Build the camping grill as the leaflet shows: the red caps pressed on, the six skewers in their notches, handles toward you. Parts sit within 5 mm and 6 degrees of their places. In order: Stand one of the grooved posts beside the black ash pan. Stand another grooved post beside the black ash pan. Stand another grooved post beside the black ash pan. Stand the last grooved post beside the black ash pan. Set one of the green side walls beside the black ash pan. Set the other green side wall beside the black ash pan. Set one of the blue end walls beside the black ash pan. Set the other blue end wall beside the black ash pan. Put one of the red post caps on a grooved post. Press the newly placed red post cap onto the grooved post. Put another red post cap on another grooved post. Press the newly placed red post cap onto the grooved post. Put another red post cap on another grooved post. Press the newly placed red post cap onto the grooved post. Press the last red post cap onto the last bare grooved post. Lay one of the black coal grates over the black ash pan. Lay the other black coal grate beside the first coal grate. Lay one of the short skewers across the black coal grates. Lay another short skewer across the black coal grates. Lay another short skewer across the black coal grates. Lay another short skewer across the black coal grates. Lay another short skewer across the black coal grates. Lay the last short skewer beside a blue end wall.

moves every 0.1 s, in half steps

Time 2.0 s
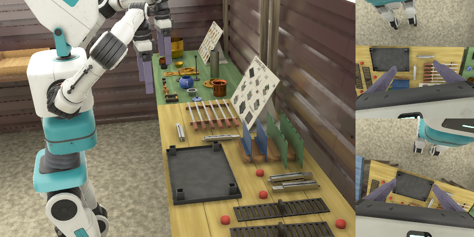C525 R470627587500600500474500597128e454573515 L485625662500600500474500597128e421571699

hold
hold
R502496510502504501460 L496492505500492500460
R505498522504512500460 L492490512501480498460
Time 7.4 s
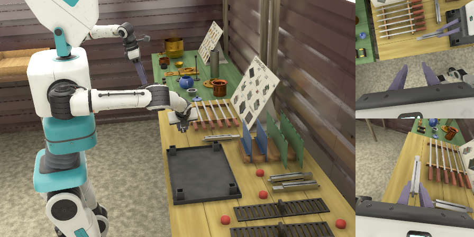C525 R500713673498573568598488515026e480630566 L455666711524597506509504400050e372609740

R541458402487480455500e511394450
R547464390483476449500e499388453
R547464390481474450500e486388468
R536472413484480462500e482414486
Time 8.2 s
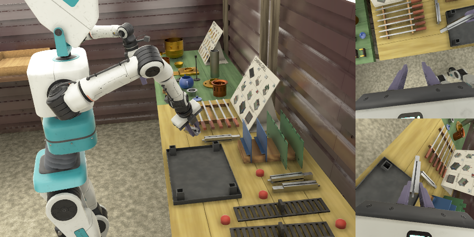C525 R514702638523581553573449546026e477594555 L454667711524597506509504400050e372610740

R529476430483484470500e497484442
R541466402476476461500e496490406
R550458387469472456500e492498389
R550458382465472456500e485506391
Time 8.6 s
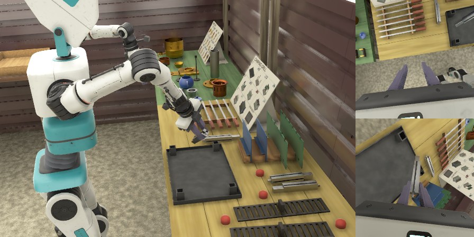C525 R523695616539582542546443569026e476592537 L455666711524597506509504400050e372610740

R549458384463472460500e480512397
R547460383460472462500e476518402
R548458381457472463500e472524406
R548460381456474465500e468534409
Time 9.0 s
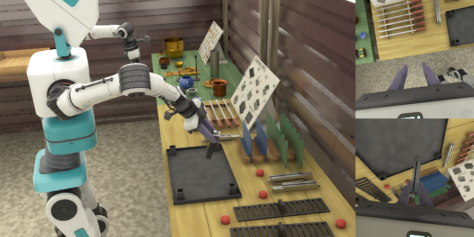C525 R534686590556579526514461591026e470595515 L455667711524597506509504400050e372610740

R547460383455474469500e467540417
R546460387452476470500e465542425
R539472403458480477500e471546441
R530488423466486483500e477540457
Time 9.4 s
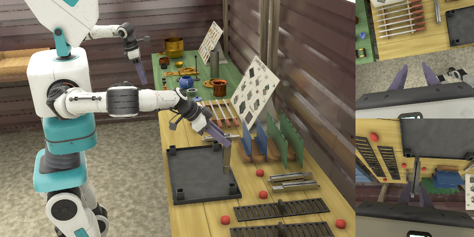C525 R543679566568573510493492599026e463604499 L454666711524597506509504400050e372610740

R519510452479492488500e489536475
R509530480491496496500e501536492
R502528495496498498500
R500510500
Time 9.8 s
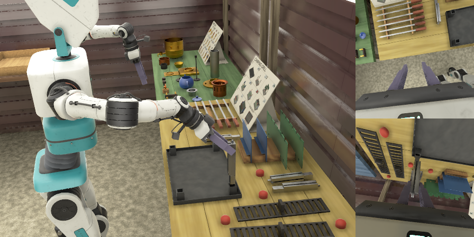C525 R545684561570571507489500599026e462611495 L455667711524597506509504400050e372609740

hold
hold
hold
R499502502
R499506502
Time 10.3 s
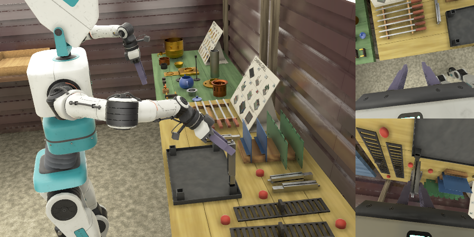C525 R545684562570571507490500599026e462611495 L455667711524597506509504400050e372609740

R500508500
R500508500
R500508500
R500508500
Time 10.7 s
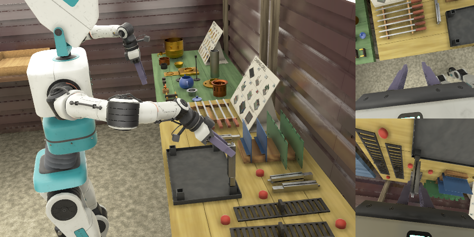C525 R545686562570571507490500599026e462612496 L455667711524597506509504400050e372609740

R500508500
R499506502
R499504502
hold
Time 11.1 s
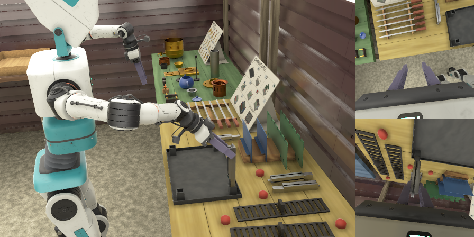C525 R545688562570571507490500599026e463613496 L455667711524597506509504400050e372609740

hold
R498514499503500499500
R498530499
R500538500
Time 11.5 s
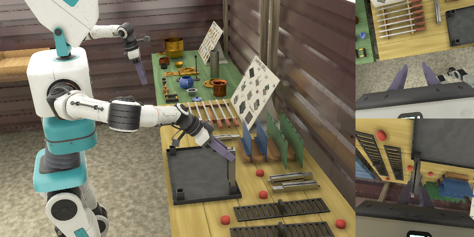C525 R545690561570571507490500599026e463615496 L455667711524597506509504400050e372609740

R499532502
R499518502
hold
hold
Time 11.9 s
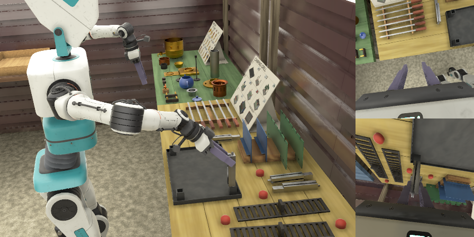C525 R545696561570571507490500599026e464617497 L455667711524597506509504400050e372609740

R499500502500500500516
hold
hold
hold
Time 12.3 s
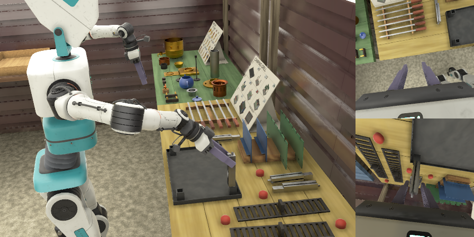C525 R545696562571571507490500599042e464617498 L454667711524597506509504400050e372609740

hold
hold
R496496498 L503498499500500500492
R484476497 L514496493501500498500
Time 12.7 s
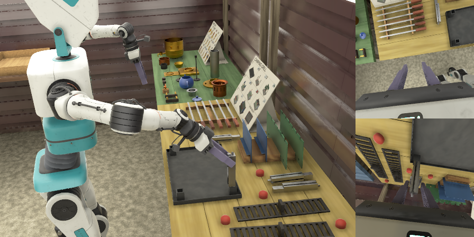C525 R544695562570571507490500599042e464616497 L455666711524597506509504400050e372609740

R469454495502502501500 L528496486
R459446493509510504500 L553512473500500496500
R458450492519520506500 L578534462499500493500
R466468492530532511500 L591548457500502491500
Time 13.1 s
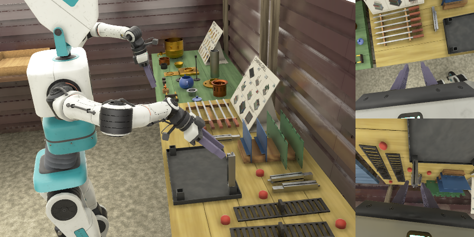C525 R536685560569572507498492600042e458614491 L466669705527596506509504400042e383604739

R475482491540544513500 L595552453500502489500
R478490490542548514500e486498487 L598552452499500488500
R477492492542550514500 L598552452499500488500
R477490492542550514500 L598550452499502488500e592504460
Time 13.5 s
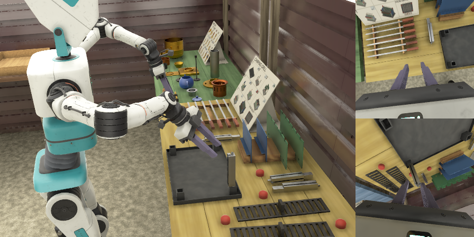C525 R530681559564577507539460583042e455614488 L490683693534594505508503400042e404601732

R477490492542550514500 L600550452499502488500e590512455
R478490490540552513500 L600552452499502488500e585520452
R477490492537552514500 L598552452499502488500
R477490492537552514500 L597550453499500488500
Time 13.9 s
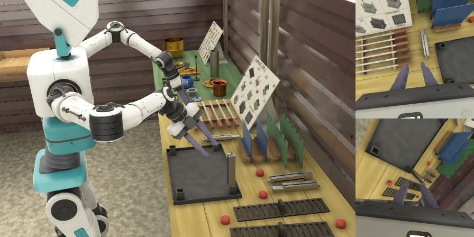C525 R525679557558581507570446546042e452615486 L512694683541591504507501400042e424605721

R478490490537554514500 L599550454499500488500
R478490490537556514500 L600550452500502489500
R477490492536556514500 L597550453500502489500
R477490492533556515500 L586554459500500489500
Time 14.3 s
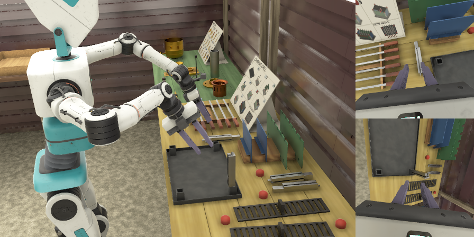C525 R520676554552585507586448496042e449616484 L533706672547588503507500400042e439617706

R477490492533556515500 L571556468500500491500
R478490490531556514500e490496493 L544554480
R477490492529558513500e492490494 L518546493500500496500
R477488492529558513500 L506526501
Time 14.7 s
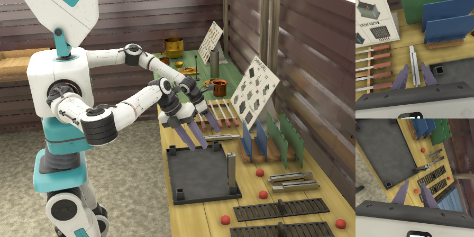C525 R515674553546589507578464448042e448615483 L541717668549587503507500400042e445627695

R475490491528558515500
R476492489528560515500
R478490490527560514500
R477490492525560513500
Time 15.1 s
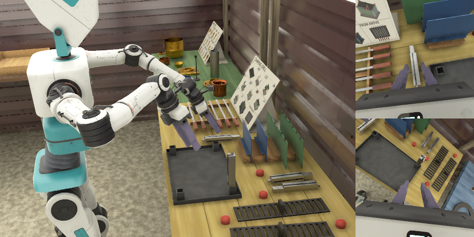C525 R510672551539592507548486413042e446616482 L541717668550587503507500400042e445628695

R477488492524562515500
R475488491522562514500
R478488490522562514500
R477490492520562513500
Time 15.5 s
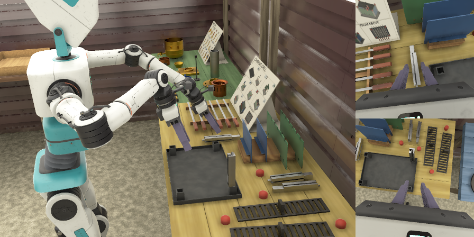C525 R504669549532595507502506400042e444616481 L541717668550587503507500400042e445628695

R477490492518562513500
R477490492518560513500
R477490492516558514500e495492498
R484492493512548512500
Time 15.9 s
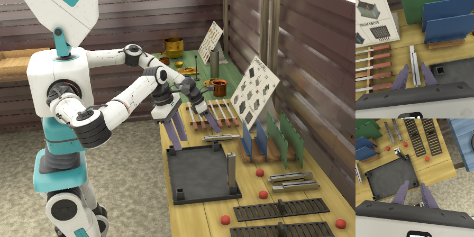C525 R499667547525597506458517411042e443615480 L541717668550587503507500400042e445628695

R489494495508532506500
R495498498505516504500
hold
R500500500
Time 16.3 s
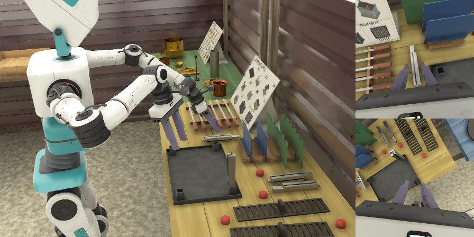C525 R498666546523597507448518417042e443615480 L541717668550587503507500400042e445628695

hold
L500504500
L499518502
L501536503
L499544502
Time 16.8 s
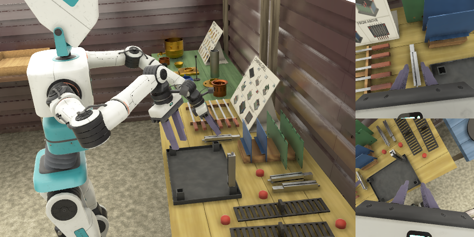C525 R498666546524597507448518417042e443615480 L541721669550587503506500400042e445631694

L500542500
L500538500
L500532500
L500518500
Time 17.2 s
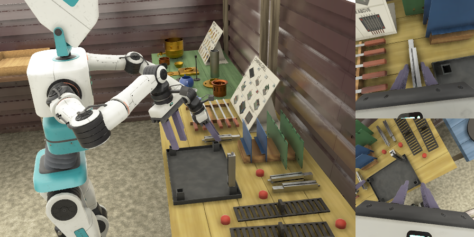C525 R498666546524597507448518417042e443615480 L541729669550587503507500400042e446637692

hold
L500500500
L500500500500500500460
L500500500500500500460
L500500500500500500460
hold
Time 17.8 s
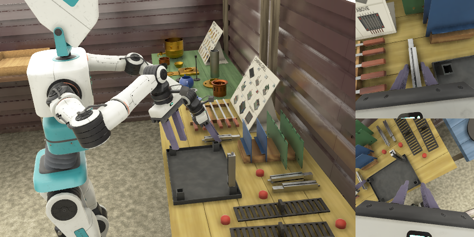C525 R498666546524597507448518417042e443615480 L541730669550587503507500400034e446637691

hold
L500500500500500500475
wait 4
R499488482 L500472500
R497476457 L499442497e502454516
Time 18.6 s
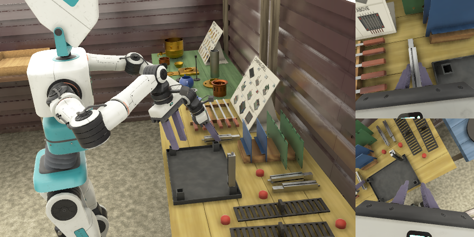C525 R498666545523597506448518417042e442615479 L541728669550587503506500400026e446636692

R494478425 L497424483493494501500
R495488404 L486430463484490502500
R495494412 L475446434470482504500
R495496437 L464464408456474507500
